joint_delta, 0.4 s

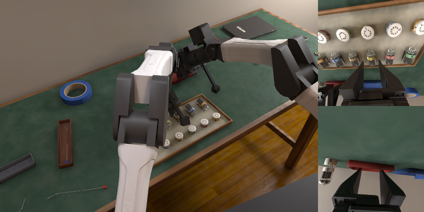R joints 15 70 44 16 87 -3, 710 -117 19, 73 26 -64, -34 94 -1, 50. L joints 29 57 52 58 98 40, 509 40 34, 27 0 -96, -20 98 -5, 41. Camera -59 261 686, 67 -24 -70, -36 -93 -3

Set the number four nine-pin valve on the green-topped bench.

R509484498575526526500 L497508517469500500500
